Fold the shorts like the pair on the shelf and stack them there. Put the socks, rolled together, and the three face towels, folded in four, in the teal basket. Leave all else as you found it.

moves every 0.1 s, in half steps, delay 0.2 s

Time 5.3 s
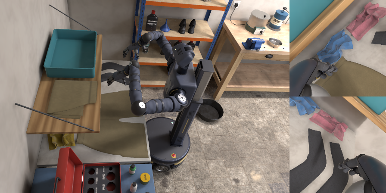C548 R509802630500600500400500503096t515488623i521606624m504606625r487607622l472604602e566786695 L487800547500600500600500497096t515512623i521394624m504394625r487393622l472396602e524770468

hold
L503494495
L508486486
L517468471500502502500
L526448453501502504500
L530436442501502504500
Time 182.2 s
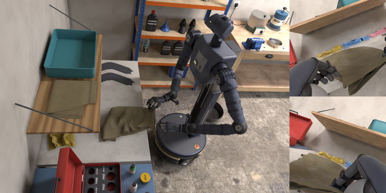C548 R556847531445567449430431484001t515533625i522549625m504550625r488547622l473573609e618821637 L575849494445578530583555510075t515498625i521408625m504409625r488408622l472407608e686785459

Rl500499500 L489518508502500498500
L495508505
L500502502
Rl500499500
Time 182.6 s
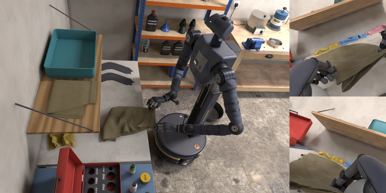C548 R556847531446567449430431484001t515533625i522549625m504550625r488547622l472572609e618821637 L573853496447579531584553510075t515498625i521408625m504409625r488408622l472407608e683787460

hold
L500500500
Rl500499500 Lt500508500i500492500m500492500r500492500l500493497
L500502502t500512499i500490500m500487500r500490500l500490495
L501502504500500502500r500490500
Rl500499500 L499504506i500495500r500494500
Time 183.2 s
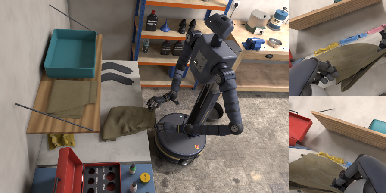C548 R556847531446567449430431484001t515533625i522549625m504550625r488547622l472571609e618821637 L573853496447579531584553510083t515503625i521404626m504405626r488403622l472403606e683788460

L497504509499500504500
L496504511499502504500l499498499
Rl500499500 L496504509499502504500
L495502505
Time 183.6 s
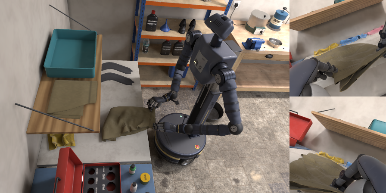C548 R556847531446567449430431484001t515533625i522549625m504550625r488547622l472570609e618821637 L573854497445577531583555510096t515510624i521397625m504396625r487395622l473399604e682789461

L495504505500500502500
Rl500499500 L492502503
L492502503500500502500e489502498
L490500502e487500494
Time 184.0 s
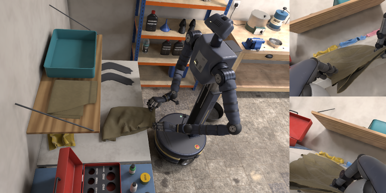C548 R556847531446567449430431484001t515533625i522549625m504550625r488547622l472569609e618821637 L572855499444576531582557509096t515510624i521398625m504396625r487395622l472397603e680790461

L488500500e487500496
Rl500499500 L484498501e488504500
L480498502
L474500503
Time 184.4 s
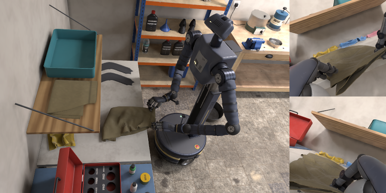C548 R556847531446567449430431484001t515533625i522549625m504550625r488547622l472568609e618821637 L569855499443576531581557509096t515510624i521398625m504396625r487395622l472397603e678790461

Rl501499500 L470500501
L467500500
L465498500
L464498500
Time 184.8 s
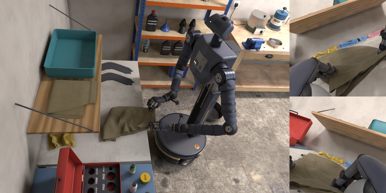C548 R556847531446567449430431484001t515533625i522549625m504550625r488547622l472567609e618821637 L563855499443576531581557509096t515510624i521398625m504396625r487395622l472397603e674793462

L459498499e468510504
Ri498489496 L457496500e464508502
L461496499e468508504
L472498501e478506504
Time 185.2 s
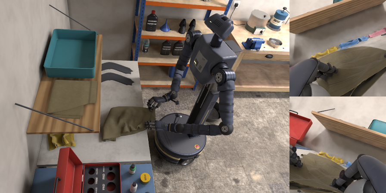C548 R556847531445567449430431484001t515533625i522549625m504550625r488547622l473567609e618821637 L555855499443576531581557509096t515510624i521398625m504396625r487395622l472397603e667795463

L484500499
hold
hold
hold
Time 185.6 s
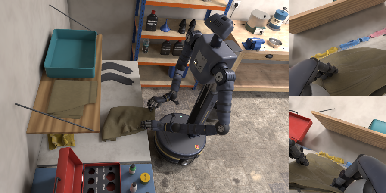C548 R556847531446567449430431484001t515534625i522550626m504550625r488547622l473567609e618821637 L550854499443576531581557509096t515510624i521398625m504396625r487395622l472397603e663796463

Lt500493501i500503500m500505500r500504500l500504502
L500498502i500503500
Lt500493501i500502500m500505500
Lt500495500i500498499m500505500r500504500
Li500496498m500505500
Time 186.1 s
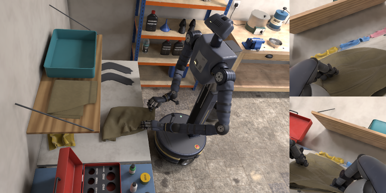C548 R556847531446567449430431484001t515534625i522550626m504550625r488547622l473567609e618821637 L550854499443576531581557509087t515504625i521404627m504400625r488399622l472401605e664796464

Lt500497500i500494498m500505500r500504500l500497499
Lt500496500i500491498m500505500r500504500l500496498
Lt500496500m500505500
Lt500496500m500505500r500504500
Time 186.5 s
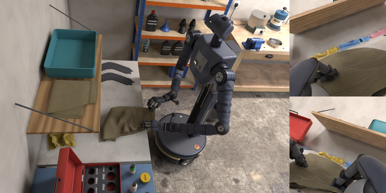C548 R556847531446567449430431484001t515534625i522550626m504550625r488547622l473567609e618821637 L550854499443576531581557509080t515500625i520404627m504406625r488403622l472399604e664796464

Lt500496500m500505500r500504500
Lt500496500m500505500r500504500
Lt500496500m500505500r500504500
Lt500496500m500505500r500504500
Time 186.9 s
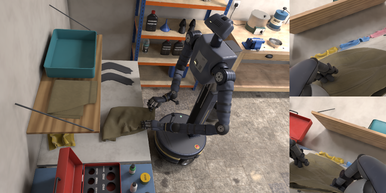C548 R556847531446567449430431484001t515534625i522550626m504550625r488547622l473567609e618821637 L550854499443576531581557509076t515496625i521398626m504412625r488407622l472398603e664796464

Lt500496500m500505500r500504500
Lm500505500r500504500
Lt500497500m500505500r500504500
Lt500497500m500505500r500505500
